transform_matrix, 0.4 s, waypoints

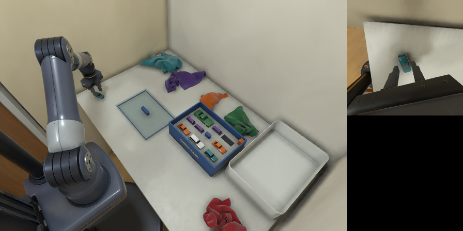R 322 512 843, 1 0 -100, 93 36 0, 35. Base. Camera 150 -399 1690, 38 47 -80, 78 -63 -1
matrix: -0.363 0.932 0.006 0.322 0.932 0.363 -0.004 0.512 -0.006 0.004 -1.000 0.843; gripper: 0.035
base: 0.000 0.000 0.000

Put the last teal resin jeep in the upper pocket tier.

matrix: -0.376 0.927 -0.004 0.322 0.927 0.376 -0.001 0.512 0.000 -0.004 -1.000 0.821
